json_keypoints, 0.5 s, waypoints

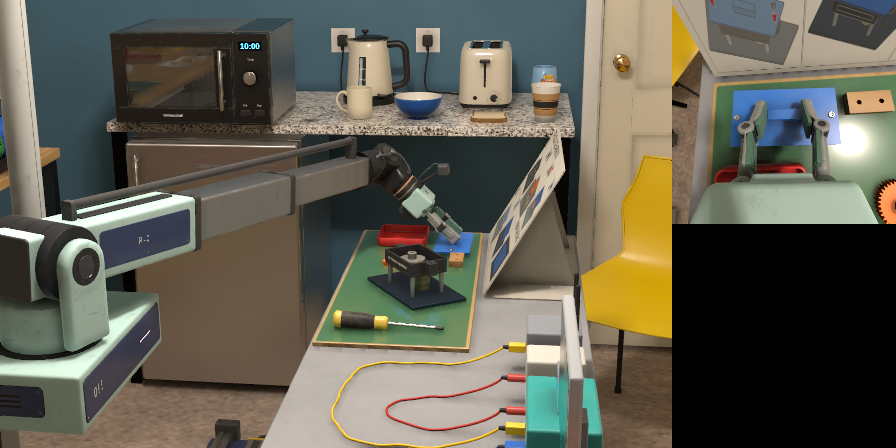R 595 937 39, 72 -1 -69, -2 -100 0, 43. Base. Camera 763 -1479 779, -17 94 -28, 98 17 -2
{"arm": {"points": [508.1, 938.5, 122.1, 595.6, 968.9, 39.5, 594.6, 906.1, 39.2]}, "base": [0.0, 0.0, 0.000]}

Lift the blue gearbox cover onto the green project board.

{"arm": {"points": [508.4, 939.0, 121.3, 595.6, 977.4, 38.1, 594.4, 897.4, 38.4]}, "base": [0.0, 0.1, 0.000]}
